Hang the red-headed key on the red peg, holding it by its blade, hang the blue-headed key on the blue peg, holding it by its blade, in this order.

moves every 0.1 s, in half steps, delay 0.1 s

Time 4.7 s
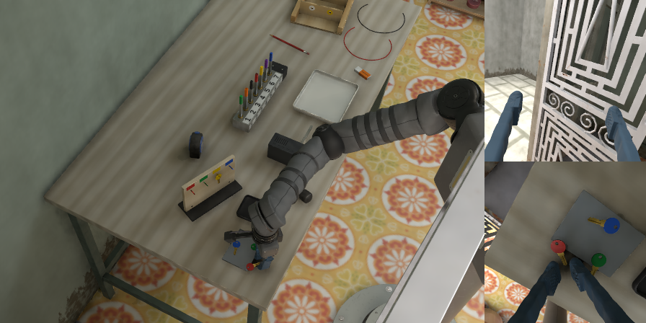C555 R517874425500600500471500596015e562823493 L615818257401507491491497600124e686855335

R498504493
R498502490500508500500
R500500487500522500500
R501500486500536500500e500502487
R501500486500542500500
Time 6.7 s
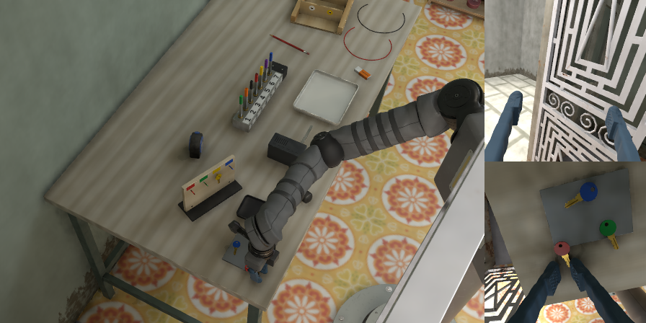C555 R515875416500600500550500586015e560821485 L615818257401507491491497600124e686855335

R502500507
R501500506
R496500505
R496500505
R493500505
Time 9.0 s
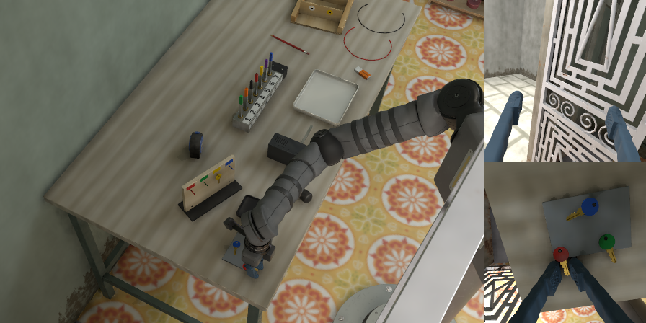C555 R512875419500600500546500589013e560821487 L615818257401507491491497600124e686855335

R508502499500482500500
hold
hold
R499502502
hold
R500502500500500500491
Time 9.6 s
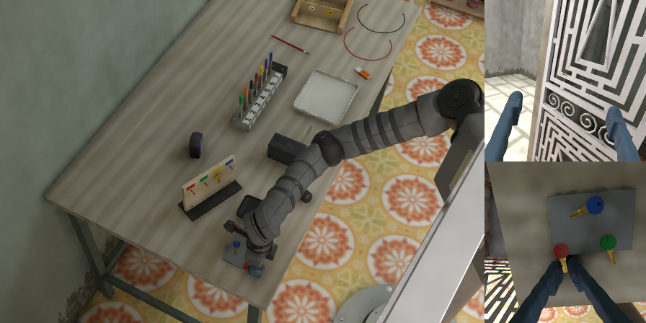C555 R513875419500600500538500593009e560822487 L615818257401507491491497600124e686855335

hold
hold
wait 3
R500496500
R500490500
R499472502
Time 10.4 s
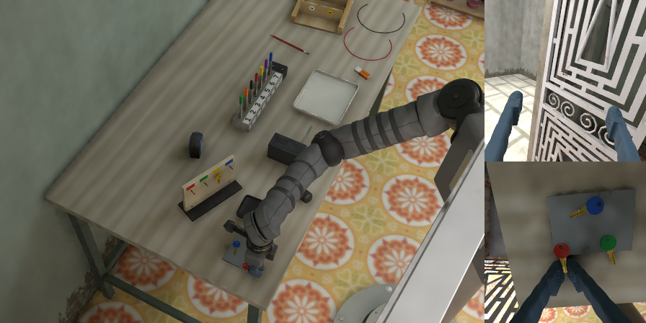C555 R513875419500600500538500593005e560822487 L615818257401507491491497600124e686855335

R496452505502502501500
R486434514508504506500
R473426524518508512500
R456426541531516525500
R439432556542522537500
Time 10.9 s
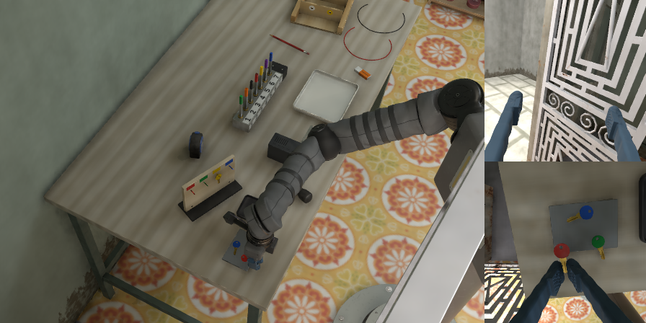C555 R510863422494600506541497591005e555812488 L615818257401507491491497600124e686855335

R427446570547524547500e476448485
R421460575547524549500e480452483
R419476576546524554500e486462486
R419486576545522555500e490478484
R423496574545520558500
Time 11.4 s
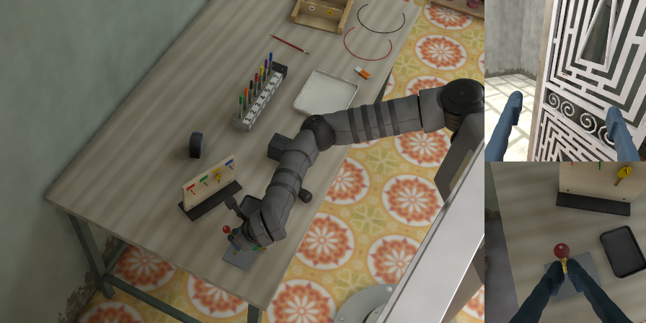C555 R495853435468586539558485580005e551803486 L615818257401507491491497600124e686855335

R429504571543518558500
R437510564540514561500
R443516560540512561500
R454518550535508555500
R462516544528506544500
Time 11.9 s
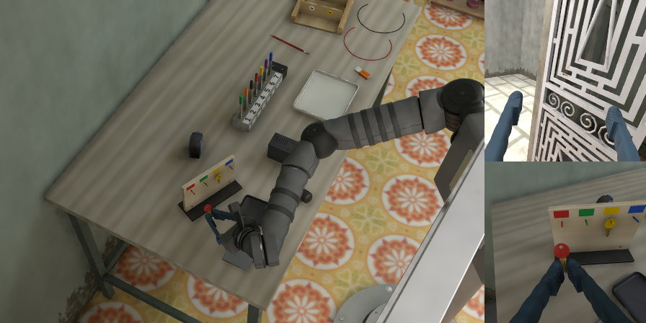C555 R479854451445548568575492566005e552806480 L615818257401507491491497600124e686855335

R471512536516502528500
R477510528
R486506517502498504500
hold
hold
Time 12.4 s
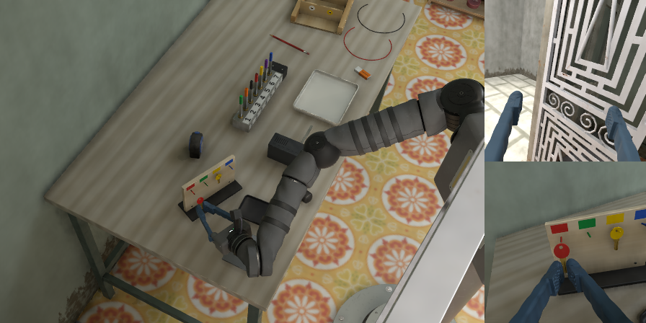C555 R472856459439526575577500563005e554809476 L615818257401507491491497600124e686855335

hold
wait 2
R494504508
R489506514
R485504519
R486504517
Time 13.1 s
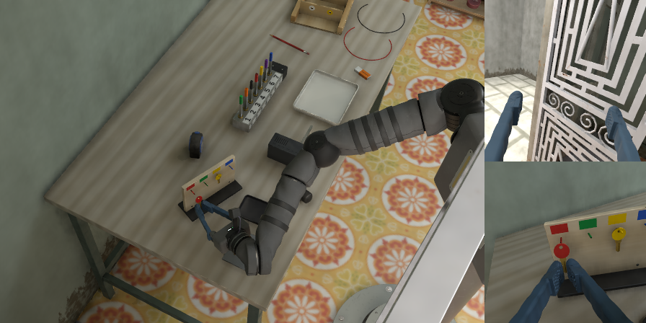C555 R471857461439526575577500564005e554809477 L615818257401507491491497600124e686855335

R489502514
R492502509
R494500508
R494502508
R492502509
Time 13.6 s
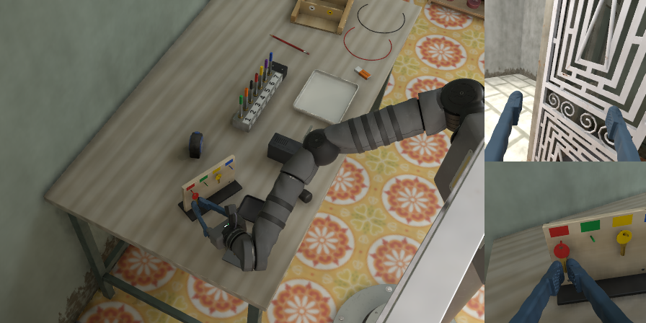C555 R469858463438526575577500564005e553808478 L615818257401507491491497600124e686855335

R491502511
R491500511
R492502509
R495500506
hold
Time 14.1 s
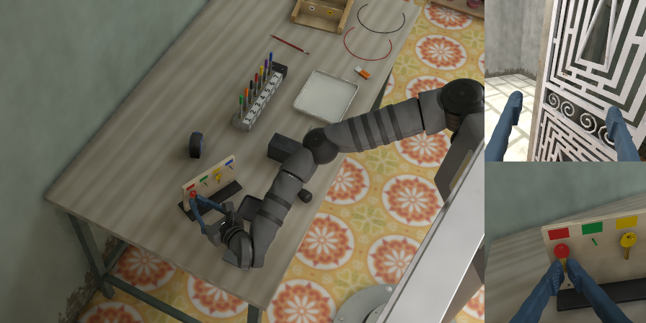C555 R467858465439526575577500564005e553808478 L615818257401507491491497600124e686855335

hold
hold
R500500500500500500514
hold
hold
hold
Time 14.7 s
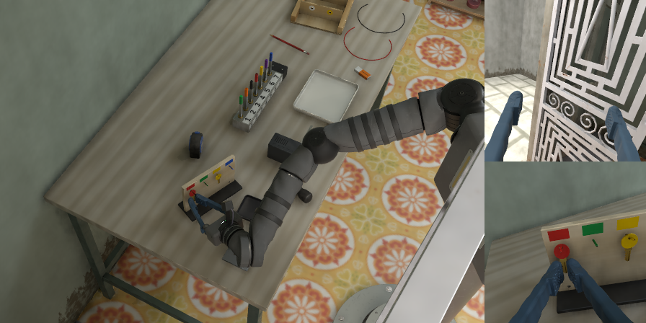C555 R467858466438526575577500564020e553807478 L615818257401507491491497600124e686855335

R501500498
R505500494
R511498486
R523494472497500500500
R534488458489500501500
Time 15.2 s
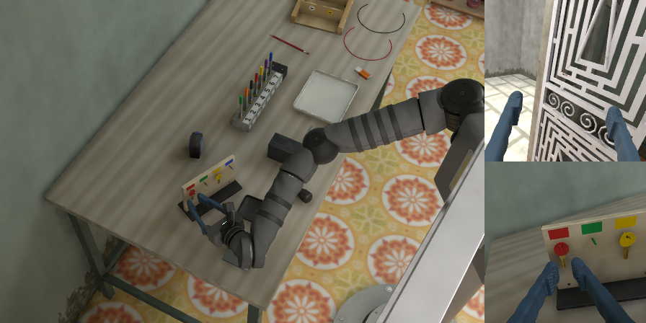C555 R469857463438526574577501564020e553808478 L615818257401507491491497600124e686855335

R542486452467502502500
R545484452445504504500
R544482456429506504500
R543484460425510503500e500492570
R542488465425514500500
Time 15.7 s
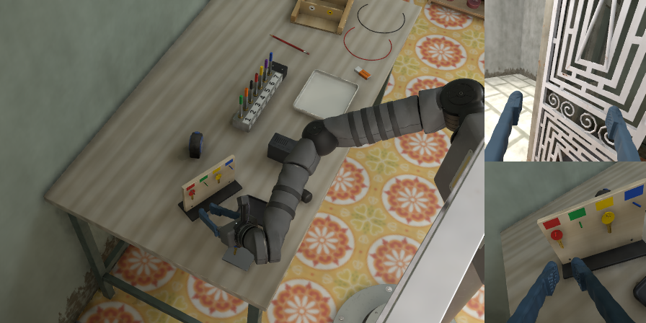C555 R478854454439549562578523558020e553809486 L615818257401507491491497600124e686855335

R545492464426518496500
R549498465425520493500
R551502467428524490500
R552508468429526486500
R555514468429528483500
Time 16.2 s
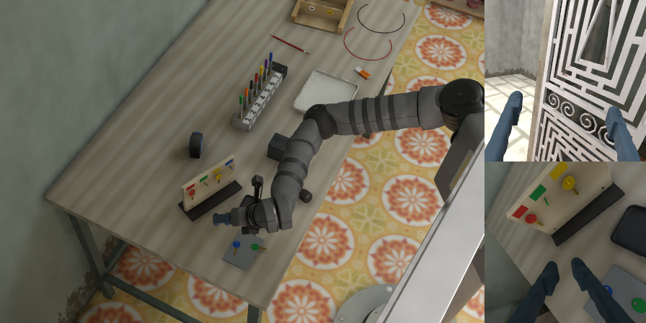C555 R490854445450581530587545522020e555809502 L615818257401507491491497600124e686855335

R554520469431530480500
R550526471434532477500
R540528476445528476500
R531528481455524479500
R520530488469516485500
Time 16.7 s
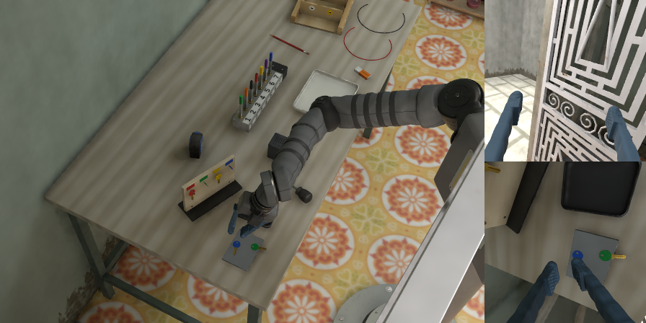C555 R500859440468595498593532483020e561814512 L615818257401507491491497600124e686855335

R514530493480510489500
R505520497
hold
hold
hold
R497510513502500491480
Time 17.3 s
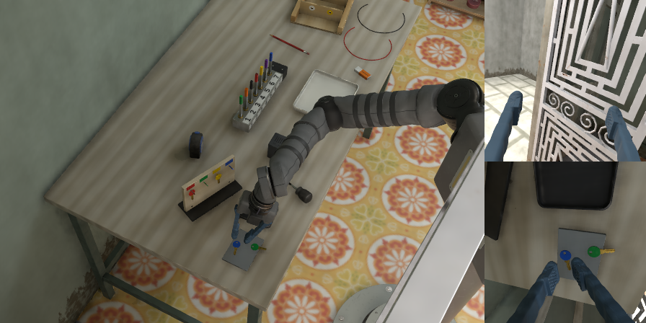C555 R501863439472596491594525476020e563817514 L615818257401507491491497600124e686855335

R494522523505500481500
R489534532511500468500
R493540531513500459500
R497540523511500465500
R499536514508500475500
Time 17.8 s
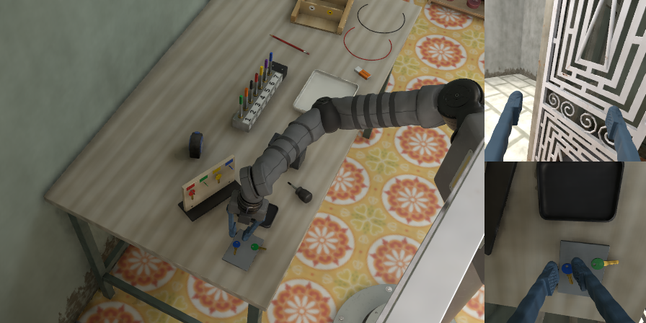C555 R500868443489599496597510477020e560814510 L615818257401507491491497600124e686855335

R499528507
R499520502
R500514500
R500510497
R498506490
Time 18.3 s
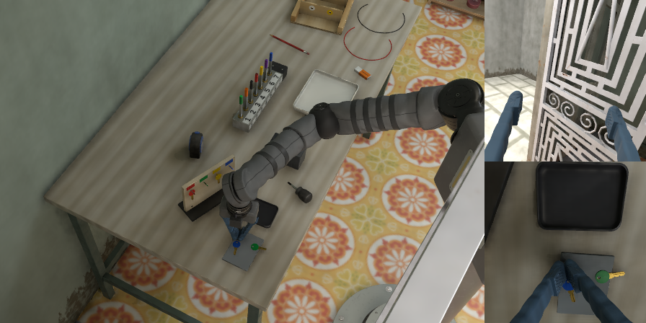C555 R500874445500600500597500477000e558814505 L615818257401507491491497600124e686855335

R495506481
R493506476
R495504478
R499500492
R502496504
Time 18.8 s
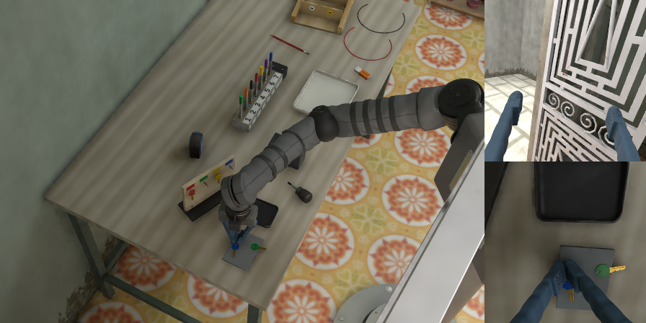C555 R499874442500600500597500478000e557814502 L615818257401507491491497600124e686855335

R504498508
R501502508
R500506503
R498508496
R497506487
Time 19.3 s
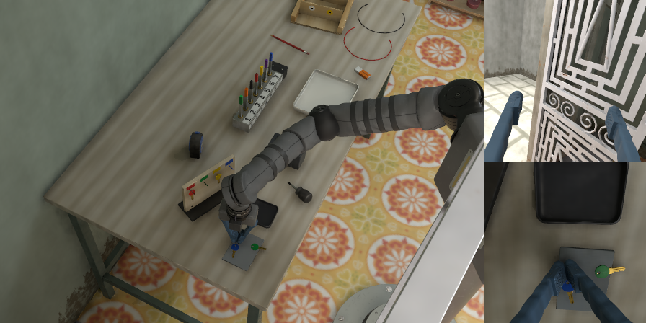C555 R499874443500600500597500477000e558814503 L615818257401507491491497600124e686855335

R497506479
R495506475
R495504478
R499500492
R502496504
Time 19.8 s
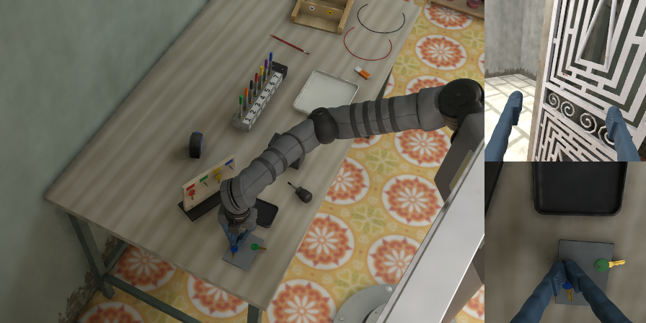C555 R499874440500600500597500478000e557813500 L615818257401507491491497600124e686855335

R504498508
R502502507
R500506500
R498506496
R497506487
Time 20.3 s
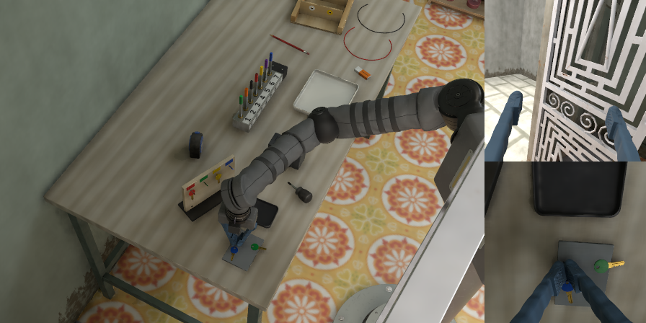C555 R499874441500600500597500477000e557814500 L615818257401507491491497600124e686855335

R495506481
R495506475
R495504478500500500500
R498500490
R502496501
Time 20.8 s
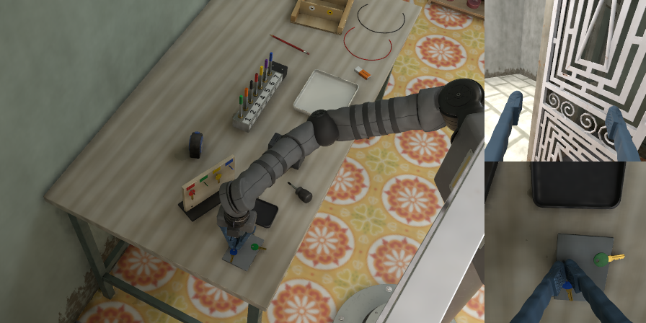C555 R498874438500600500597500477000e556813497 L615818257401507491491497600124e686855335

R502498507
R501502508
R499506502
R498506496
R497506487
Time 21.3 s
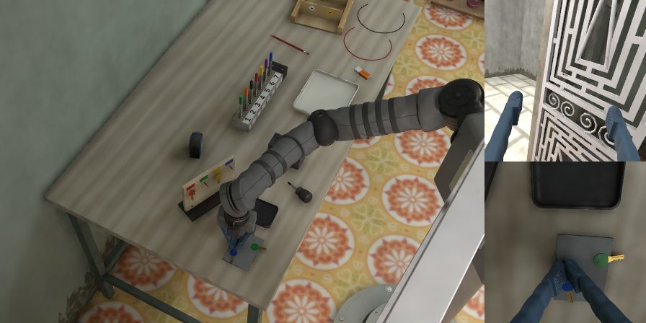C555 R498874438500600500597500477000e557813498 L615818257401507491491497600124e686855335

R495506481
R495506475
R495504478
R499502492
R502498504
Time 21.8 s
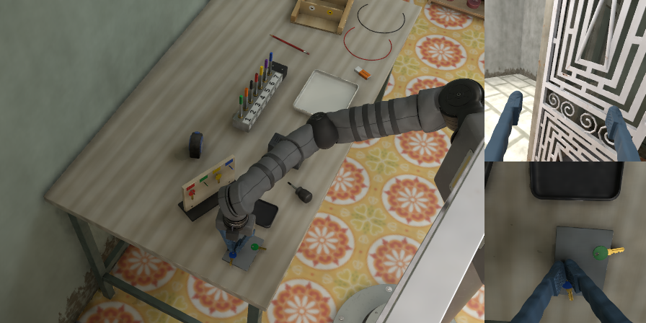C555 R497874435500600500597500477000e556813495 L615818257401507491491497600124e686855335

R502500507
R502502507
R500506500
R498506496
R497506487
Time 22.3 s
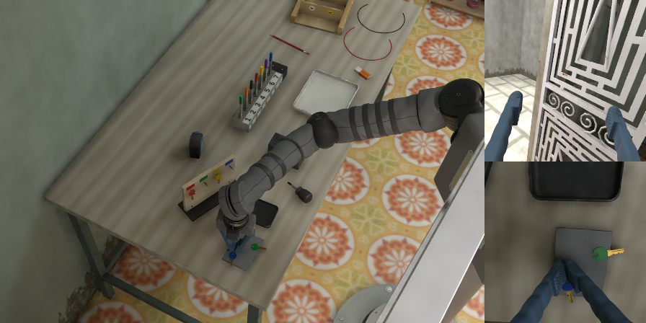C555 R498874436500600500597500477000e556813495 L615818257401507491491497600124e686855335

R495506481
R493506476
R495506478
hold
hold
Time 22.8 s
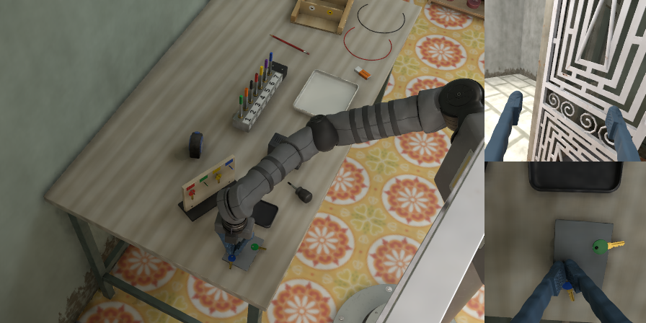C555 R497874433500600500597500478000e555812492 L615818257401507491491497600124e686855335

R503500500
R503494505500500500514
R502484504498502506500
R498472499495508512500
R498460483491514521500
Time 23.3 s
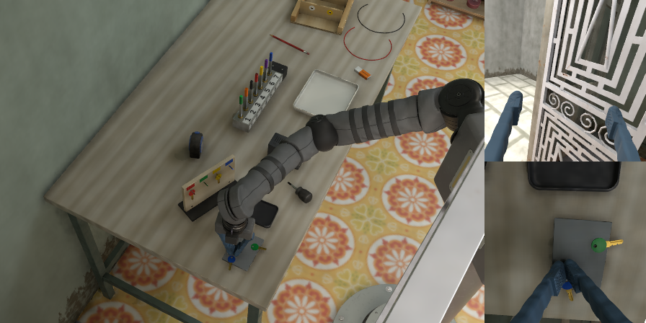C555 R497873433499600500597501477000e555812493 L615818257401507491491497600124e686855335

R498454467487516525500 L500500500
R500458453484518529500
R500468443486516527500
R500480446488512521500
R501488457491508514500
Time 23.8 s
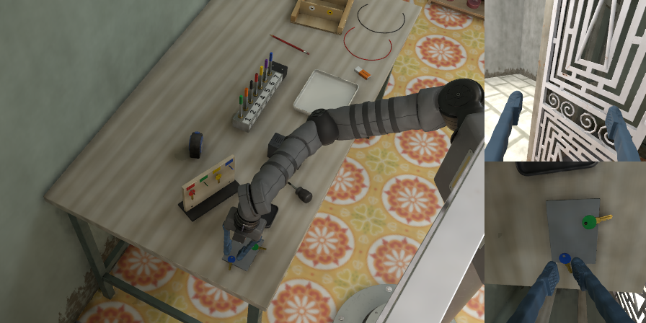C555 R497864424478597491592518464020e557814498 L615818257401507491491497600124e686855335

R502496476
R502498488497502503500
R500500497
hold
hold
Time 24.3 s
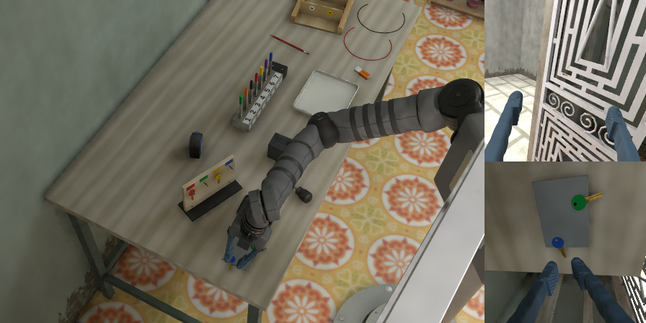C555 R497863420473596489590521461020e557815497 L615818257401507491491497600124e686855335

R493508499502500494497
R487516497505500488500
R484522494508500481500
R487524494510500475500
R488524495513500472500
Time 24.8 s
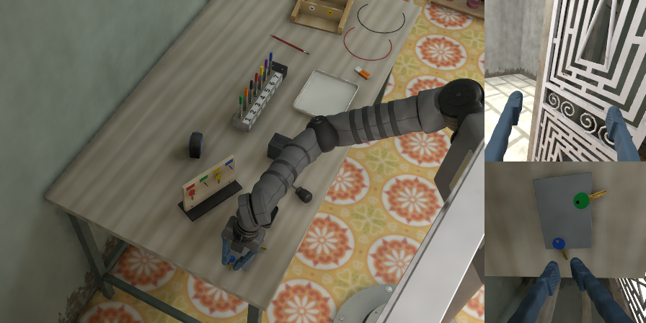C555 R495866419481598492591514461017e556814493 L615818257401507491491497600124e686855335

R493526496513500472500
R496526499511500478500
R498526499506500484500
R500524500
R499522502
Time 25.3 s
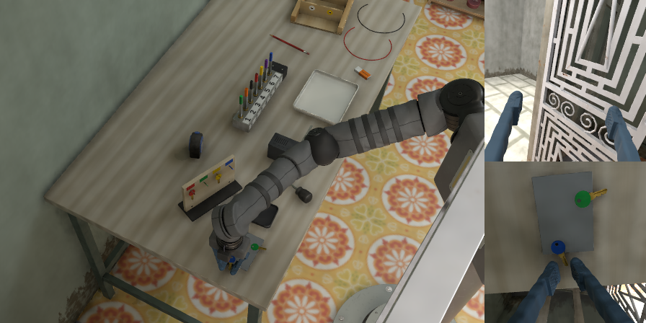C555 R494872419500600499593500462017e553809478 L615818257401507491491497600124e686855335

R496516502
R493512502
R493506502
R493504502
R493502502
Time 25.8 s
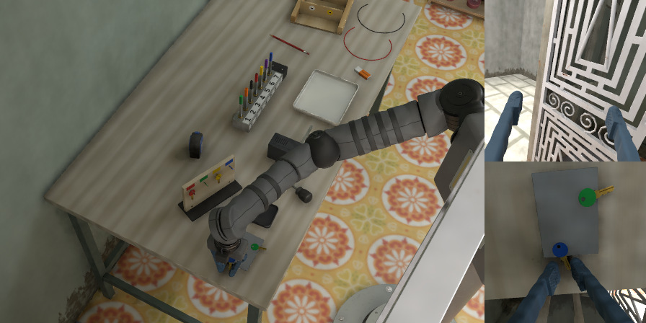C555 R493875419500600500593500462017e554809476 L615818257401507491491497600124e686855335

hold
hold
hold
hold
R503504500501500498494
R506506499501500498492
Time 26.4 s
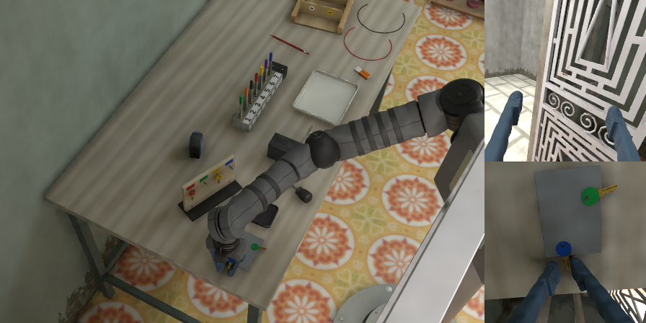C555 R492875419500600499593500462017e554809476 L615818257401507491491497600124e686855335

hold
hold
R504504498
hold
hold
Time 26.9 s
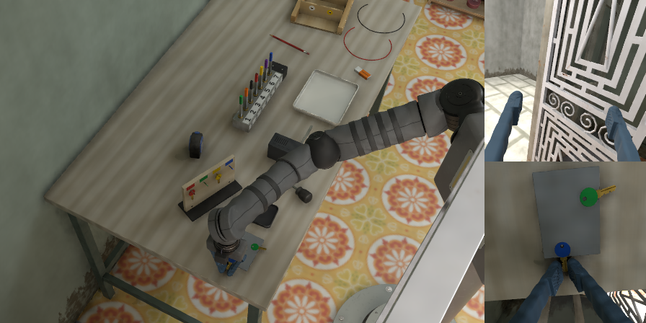C555 R492875419500600500592500462008e554809476 L615818257401507491491497600124e686855335

R501502498500498500492
hold
R500502500
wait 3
R500498500
R502490501
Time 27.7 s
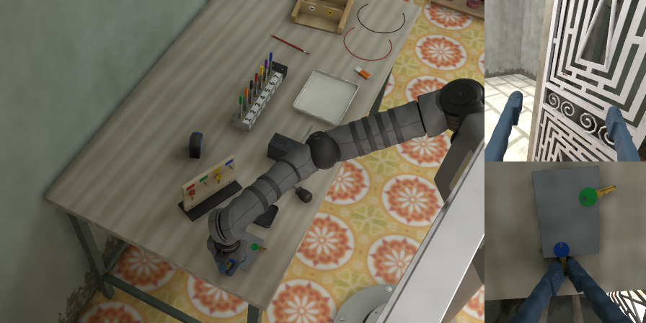C555 R493875419500600500593500463005e554809476 L615818257401507491491497600124e686855335

R500472503
R502450507500498500500
R506434521500484500500
R515428538500466500500
R525432564500446500500
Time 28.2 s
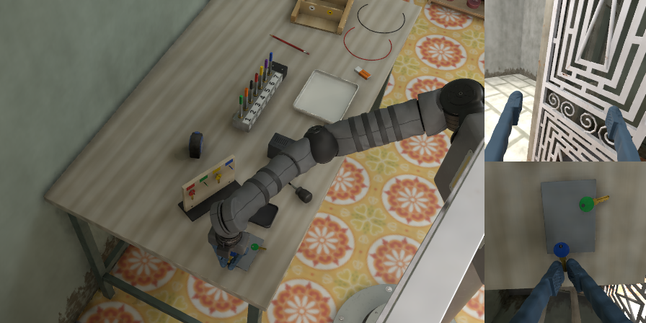C555 R493866421499600500595501468005e553807479 L615818257401507491491497600124e686855335

R533438586501430498500
R537452603503422497500
R538464611507420501500
R533478608521426507500e520504589
R527488600536434516500e519502568
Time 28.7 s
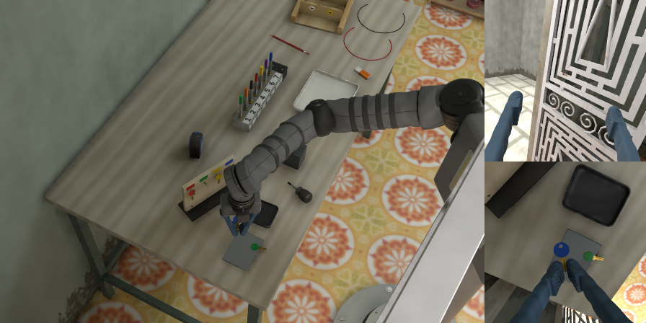C555 R501854444496600503596503527005e555807506 L615818257401507491491497600124e686855335

R519496588551442523500e514500545
R511500581558448527500e509494536
R508502579563460531500e499474530
R503504578566472533500e488450524
R500508575566484539500e478434508
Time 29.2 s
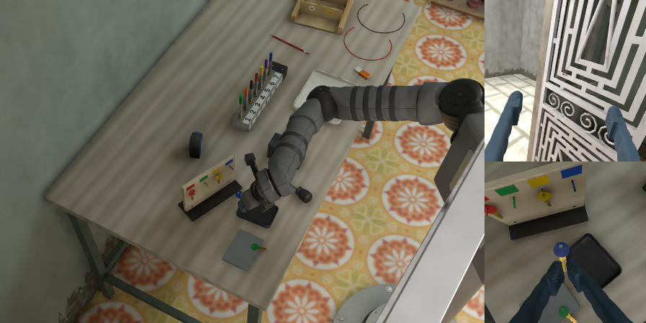C555 R504854461471589534580503560005e557806513 L615818257401507491491497600124e686855335

R496510571565494543500e470430483
R491512565564498548500e464430452
R487510557563500549500e459432420
R483508549554500544500e464442406
R480504540545502537500e474462412
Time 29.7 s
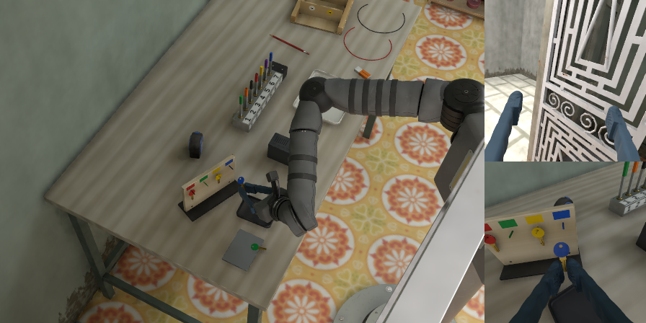C555 R502857476442542569577500564005e549789504 L615818257401507491491497600124e686855335

R479502535529502524500
R480504528515500513500
R488504518
R495504509502500501500
hold
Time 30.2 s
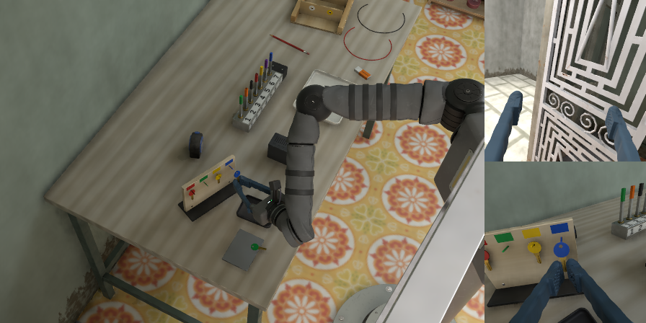C555 R498857482438526574577500564005e548788498 L615818257401507491491497600124e686855335

hold
hold
R495502506
R491504511
R489504514
R490504512
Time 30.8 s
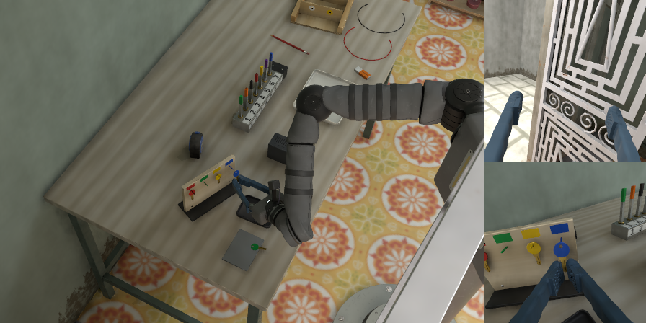C555 R498857483438526575577500564005e548789499 L615818257401507491491497600124e686855335

R492502509
R494502508
R494500508
R494502508
R494502511
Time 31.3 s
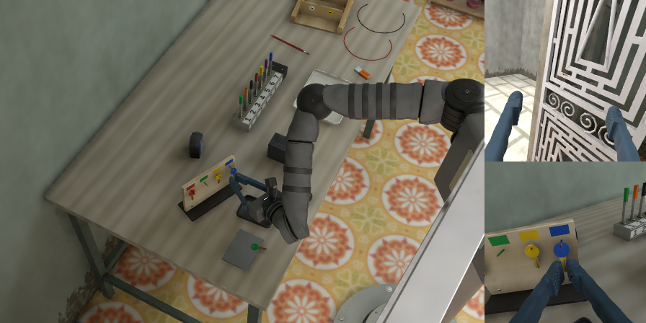C555 R496858485438526574577500564005e549790501 L615818257401507491491497600124e686855335

R491502511
R491500511
R492500509
R495500506
hold
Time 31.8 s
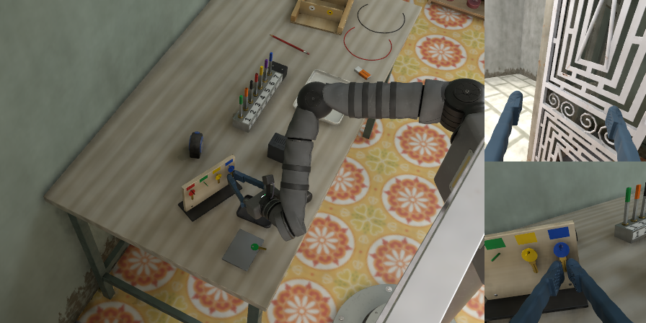C555 R494858487438526574577500564005e549790503 L615818257401507491491497600124e686855335

hold
hold
R500500500500500500514
hold
hold
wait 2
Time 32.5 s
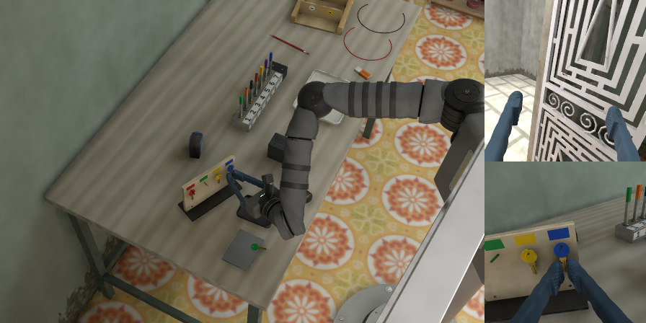C555 R494858488438526574577500564020e549790503 L615818257401507491491497600124e686855335

hold
R501500498
R505498494
R511496486498500499505
R522492474495498496500
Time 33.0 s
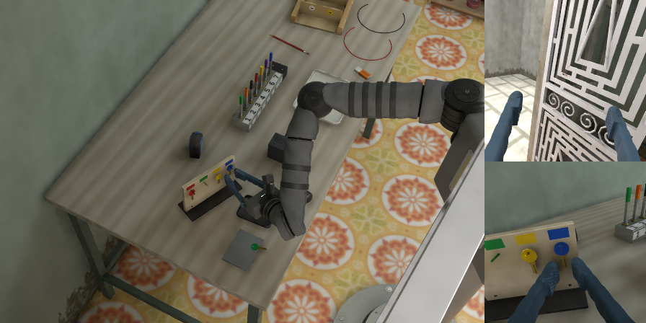C555 R494858487438526574577500564020e549790503 L615818257401507491491497600124e686855335

R529488462492494491509
R533484457486490483500
R534478455481486476503
R533470457476484473500
R533464457473480473504
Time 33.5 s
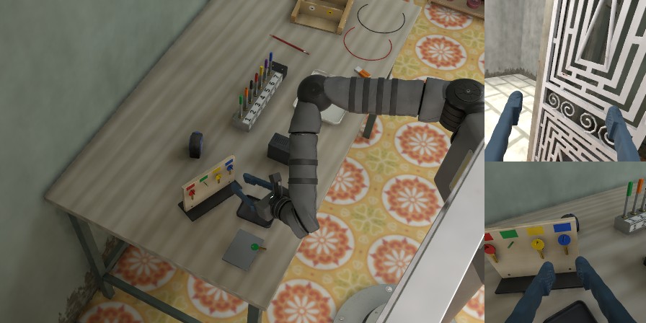C555 R502854477437543565571498570032e549784507 L615818257401507491491497600124e686855335

R531456459473480473500
R529452462473480473503
R525452466478482477500
R521456471481486482500
R518462478489490488500
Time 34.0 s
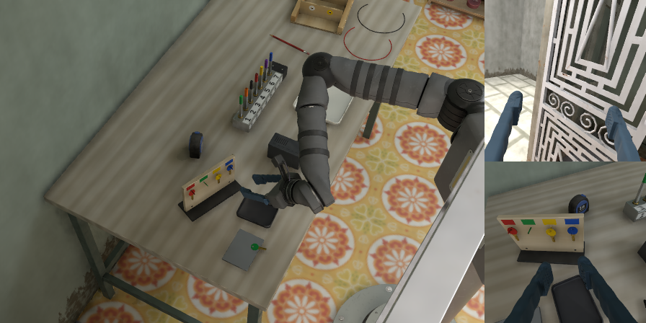C555 R508845470439564547560499580039e552778517 L615818257401507491491497600124e686855335

R513470485
R506482492498498496500
hold
hold
hold
